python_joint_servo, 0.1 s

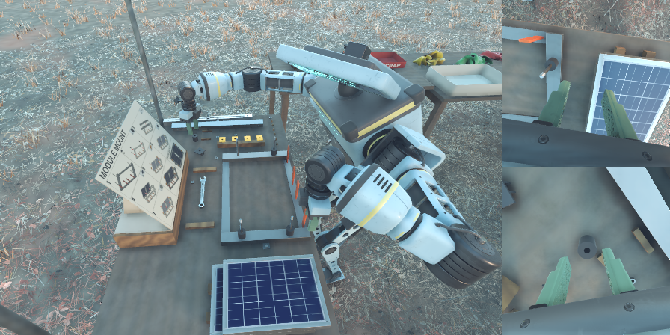R joints 115 38 -87 47 88 -88 46, 658 -413 869, 0 0 -100, -61 -79 0, 42. L joints 146 75 -95 130 -71 101 -139, 363 331 1023, 1 0 -100, 26 97 0, 42. Torso joints 379. Base. Camera 625 728 1643, -16 -71 -69, -97 23 0
right.servo_j([2.003, 0.658, -1.521, 0.813, 1.530, -1.532, 0.809])
right.gripper.move(0.042)
left.servo_j([2.550, 1.307, -1.656, 2.264, -1.240, 1.768, -2.421])
left.gripper.move(0.042)
torso.move(0.379)
base.move(0.000, 0.000, 0.000)

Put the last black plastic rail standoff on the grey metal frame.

right.servo_j([1.969, 0.655, -1.517, 0.811, 1.522, -1.502, 0.731])
